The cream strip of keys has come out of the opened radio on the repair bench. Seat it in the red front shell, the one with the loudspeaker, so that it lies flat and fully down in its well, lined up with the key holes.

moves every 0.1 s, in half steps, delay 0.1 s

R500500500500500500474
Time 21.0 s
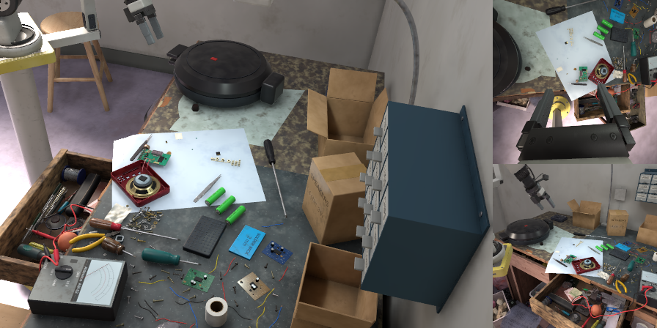C541 R458657540543585468486472405068

R504508497
R513518490502502504500
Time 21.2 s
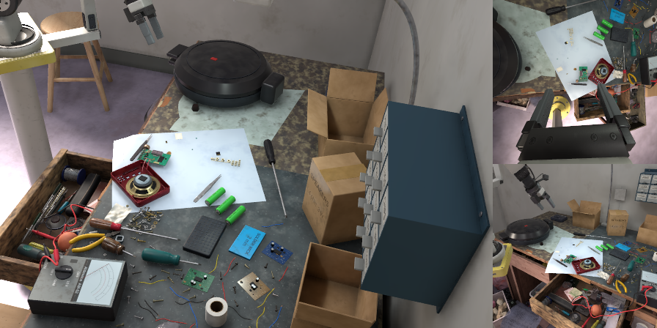C541 R458657540543585468486472405057

R525532479503504506500
R534546470505504507500
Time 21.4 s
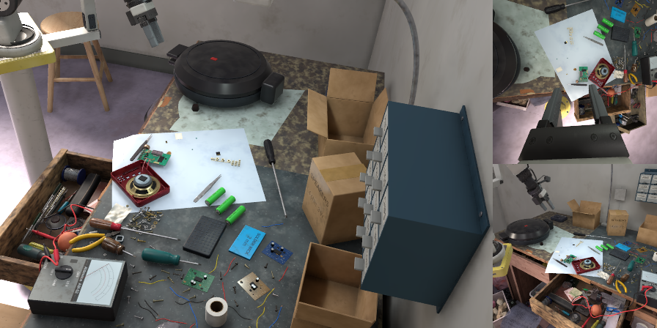C541 R460659538541586469485472405042

R543560465507504505500
R551570460510504503500
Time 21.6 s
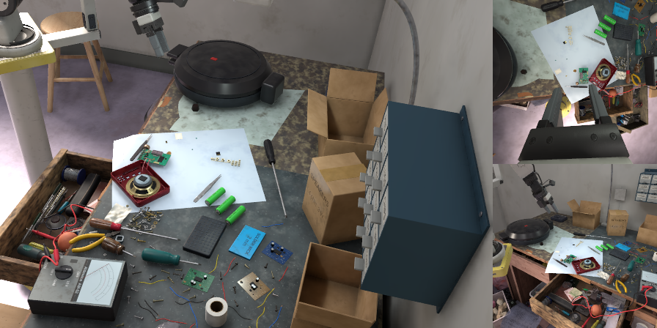C541 R464665535539587470484474405042

R555576458512502501500
R557578459512500499500
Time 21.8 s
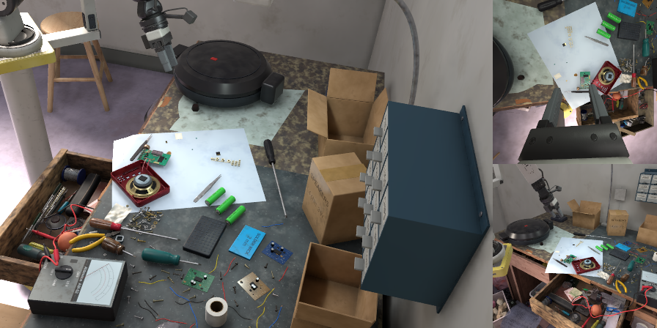C541 R470673530537589473483478404042

R557578459513498495500
R555578458513496493500
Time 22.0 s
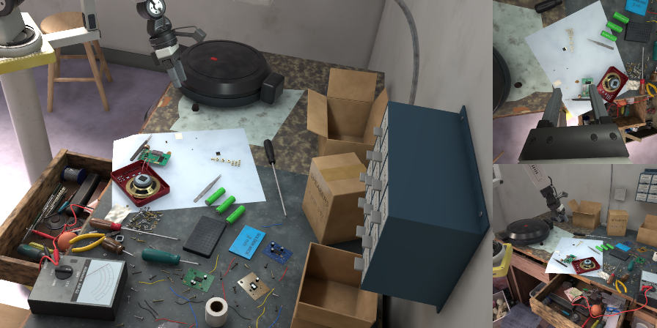C541 R478684525538590478484483403042

R555580460513496492500
R557580463511496489500
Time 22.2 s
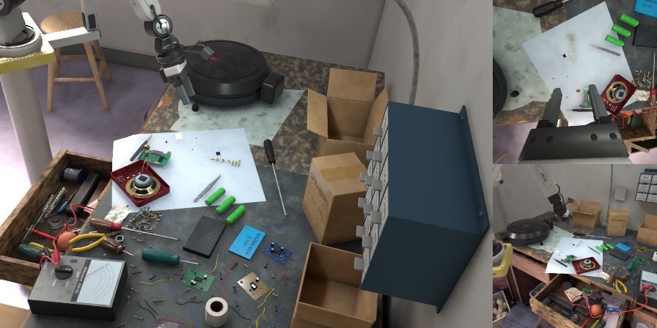C541 R484692521541590483485489402042

R554582466511496489500
R552582468509496489500
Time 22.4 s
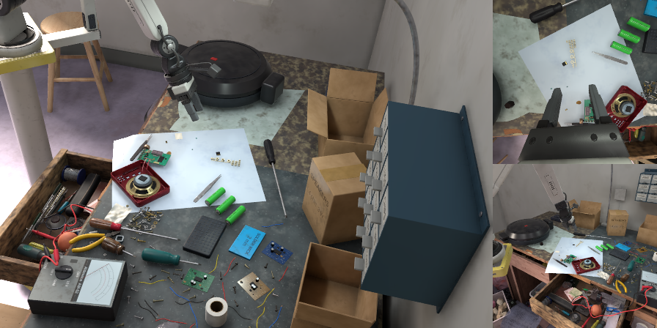C541 R488699518544589486485492401042

R548578474507496489500
R541570479505496491500
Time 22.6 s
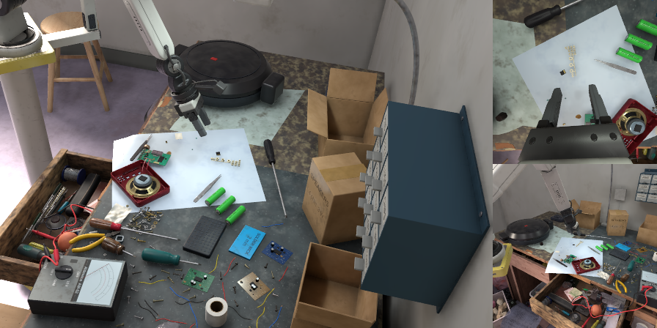C541 R493708515547588490487496401042

R530556485503496492500
R519542492503496494500
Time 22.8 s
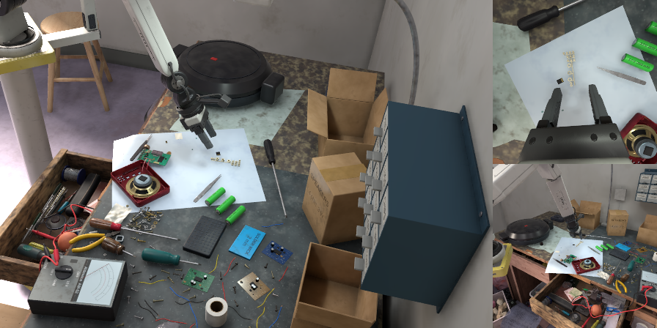C541 R497715513550586492488498401042

R513528495
R508518497
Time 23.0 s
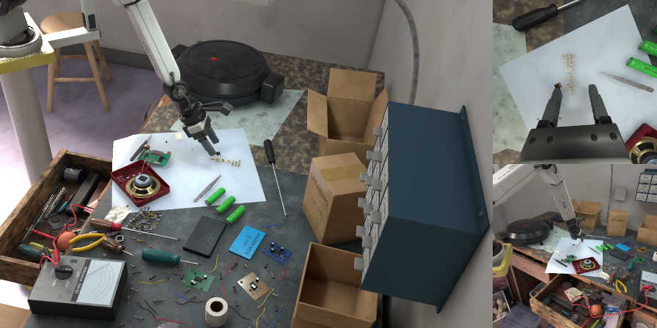C541 R499719512552586494489499401042

R504508500
R502504500
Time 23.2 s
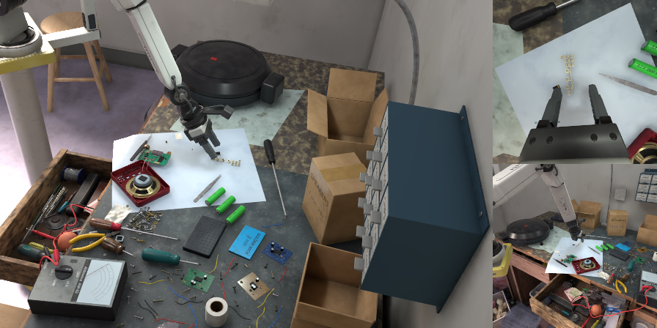C541 R500721512552585494489499401042

hold
hold
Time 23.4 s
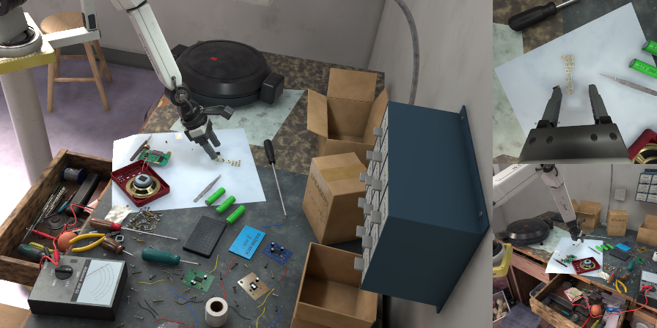C541 R500721512552585494489499401042

hold
R506504503502500500483
R511508505
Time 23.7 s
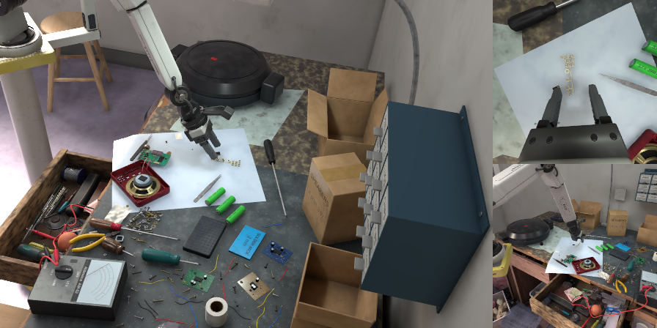C541 R500721512552585494489499401042

R517512506
R521516507
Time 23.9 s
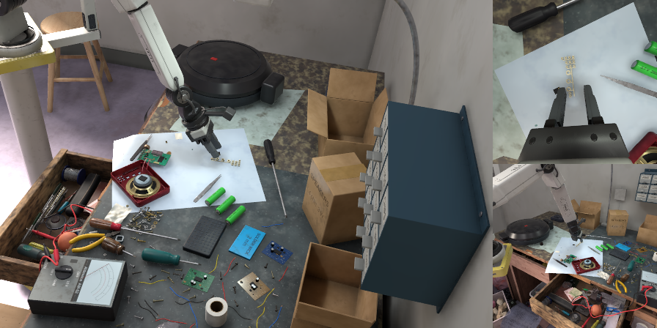C541 R501722512552586495489500401025

R523520507500500498500
R521524507
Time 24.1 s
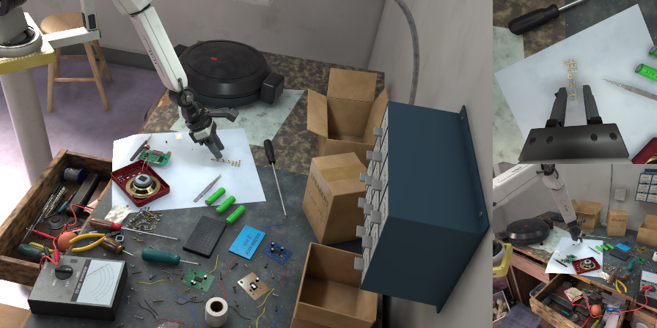C541 R504724513552585495489500401025

R513524506
R508520503
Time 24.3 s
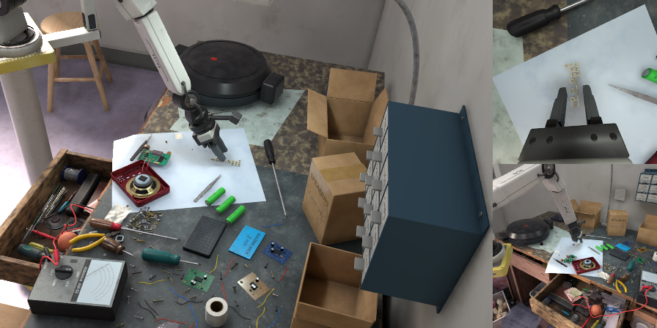C541 R506726514552585495489500401025

R504516500
R502512500
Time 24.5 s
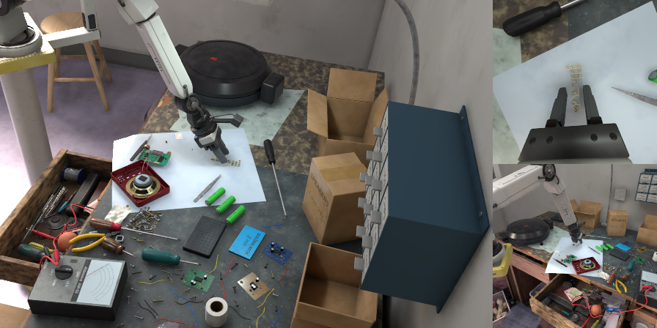C541 R506729514552585495489500401025

R500508500
R500504500
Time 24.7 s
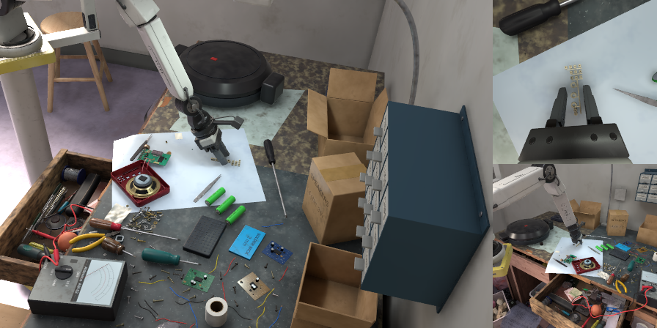C541 R507730514552585495489500401025

hold
hold
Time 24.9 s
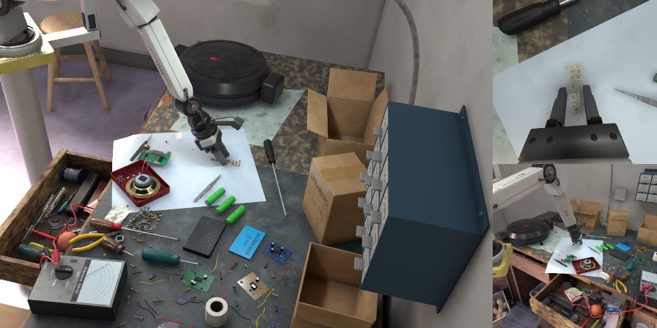C541 R507730514552585495489500401025

R500502500500500500490
R500502500500500500490
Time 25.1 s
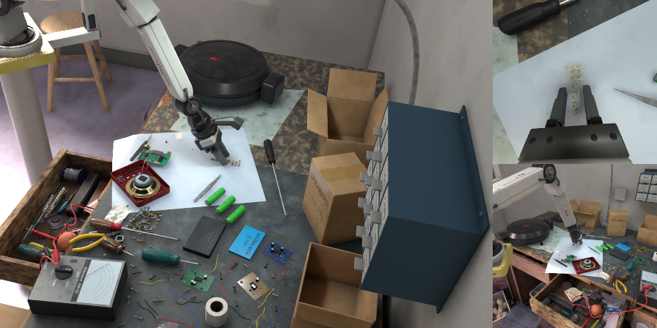C541 R507730514552585495489500401025

R500502500500500500492
hold
